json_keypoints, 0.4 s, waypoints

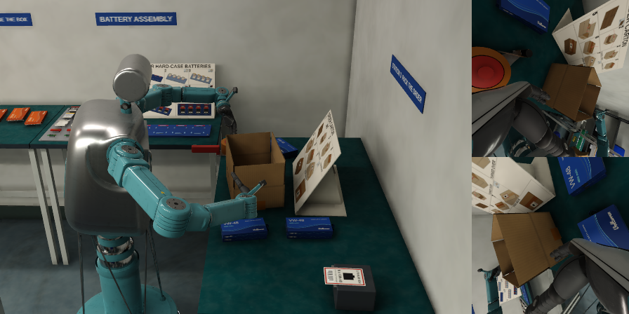R 472 -170 155, -18 96 21, 40 27 -88, 96, tips 15 -12 123, 22 104 125, 4 106 126. L 513 316 193, -31 -93 20, -37 31 88, 96, tips 16 12 123, 21 -106 124, 4 -106 126. Base. Camera 174 -1745 1066, 16 88 -45, 98 -18 -1
{"right": {"points": [493.8, -284.9, 129.8, 448.5, -185.0, 205.7, 494.9, -154.1, 103.9], "thumb": [15.5, -12.4, 122.8], "index": [21.5, 104.3, 124.7], "middle": [4.2, 105.9, 125.7]}, "left": {"points": [549.8, 427.8, 169.4, 491.5, 334.4, 244.3, 534.0, 298.2, 142.6], "thumb": [15.5, 11.9, 122.8], "index": [21.2, -105.7, 123.9], "middle": [3.8, -106.3, 125.6]}, "base": [0.0, 0.0, 0.000]}

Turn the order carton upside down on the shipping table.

{"right": {"points": [555.7, -271.5, 119.2, 509.8, -171.3, 194.0, 556.4, -141.0, 92.2], "thumb": [15.4, -12.1, 123.3], "index": [21.7, 106.6, 123.9], "middle": [4.3, 106.1, 125.7]}, "left": {"points": [586.9, 365.0, 128.7, 528.8, 271.4, 203.8, 571.1, 235.3, 102.0], "middle": [3.8, -106.4, 125.6]}, "base": [0.1, -0.1, 0.000]}
